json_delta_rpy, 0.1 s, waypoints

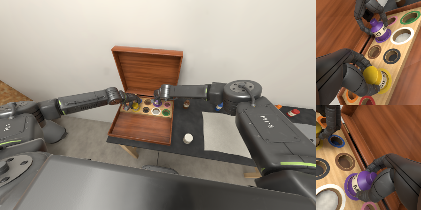R 562 75 906, 0 0 -100, 87 50 0, 39, tips 13 11 104, 19 63 105, 6 63 105, -9 36 47, -18 35 43. L 497 215 905, 0 0 -100, -87 50 0, 36, tips 12 -14 105, 20 -62 105, 5 -62 105, -8 -36 47, -18 -35 43. Base. Head 8 55. Camera 126 12 1479, 56 8 -82, 14 -99 0

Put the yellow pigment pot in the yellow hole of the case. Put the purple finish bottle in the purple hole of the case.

{"right": {"position": {"x": -0.8, "y": 0.7, "z": -6.6}, "rotation": {"roll": 0.0, "pitch": 0.2, "yaw": -0.1}, "grip": 0.30, "thumb": {"thumb_x": 1.5, "thumb_y": 19.8, "thumb_z": -3.9}, "index": {"index_x": -0.2, "index_y": -10.0, "index_z": -1.1}, "middle": {"middle_x": -0.3, "middle_y": -8.9, "middle_z": -2.0}, "ring": {"ring_x": -0.3, "ring_y": -0.5, "ring_z": -0.5}, "little": {"little_x": 0.7, "little_y": -1.3, "little_z": 1.3}}, "left": {"position": {"x": -0.5, "y": -0.2, "z": -6.6}, "grip": 0.27, "thumb": {"thumb_x": 0.2, "thumb_y": -17.0, "thumb_z": -4.0}, "index": {"index_x": -1.0, "index_y": 8.8, "index_z": -1.8}, "middle": {"middle_x": 0.0, "middle_y": 7.8, "middle_z": -2.1}, "ring": {"ring_x": -0.4, "ring_y": 0.5, "ring_z": 0.5}, "little": {"little_x": 0.3, "little_y": 0.0, "little_z": 0.0}}, "base": {"forward": 0.1, "left": 0.4, "turn_left": 0.0}, "head": {"pan": -0.4, "tilt": -0.5}}
